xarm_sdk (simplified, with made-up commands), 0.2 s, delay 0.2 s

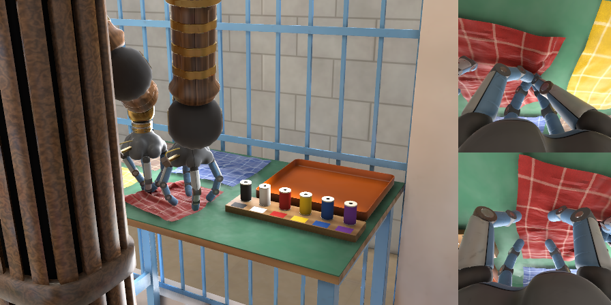R 466 72 2, 0 0 -100, 70 71 0, 80, tips 0 -50 179, 50 0 179, 0 50 179, -50 0 179. L 460 233 2, 1 1 -100, -72 70 0, 0, tips 0 1 180, 15 -1 168, 7 -11 174, -11 -10 183. Base. Camera -643 -750 618, 80 50 -33, 52 -85 -2
right.set_servo_cartesian([465.8, 71.7, 2.5, -180.0, -0.1, 135.6])
right.set_gripper_position(349)
right.move_thumb(0.0, -49.9, 178.9)
right.move_index(49.9, 0.0, 179.1)
right.move_middle(-0.3, 49.9, 178.9)
right.move_ring(-49.7, -0.1, 179.1)
left.set_servo_cartesian([460.1, 233.2, 1.9, 179.9, 0.5, -134.1])
left.set_gripper_position(0)
left.move_thumb(0.0, 1.4, 179.8)
left.move_index(15.3, -0.9, 168.4)
left.move_middle(6.7, -11.2, 174.4)
left.move_ring(-10.6, -9.6, 182.6)
base.move(0.0, 0.0, 0.0)

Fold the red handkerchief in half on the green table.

right.set_servo_cartesian([465.4, 71.5, -3.8, -180.0, -0.1, 135.6])
right.set_gripper_position(331)
right.move_thumb(0.0, -46.9, 178.9)
right.move_index(47.0, 0.1, 179.0)
right.move_middle(-0.2, 46.8, 178.9)
right.move_ring(-46.6, -0.1, 178.9)
left.set_servo_cartesian([461.0, 230.9, -4.3, 180.1, 0.1, -134.2])
left.set_gripper_position(1)
left.move_thumb(0.0, -26.0, 161.6)
left.move_index(8.1, -0.1, 163.8)
left.move_middle(-0.4, 13.7, 156.2)
left.move_ring(33.3, -0.5, 150.9)
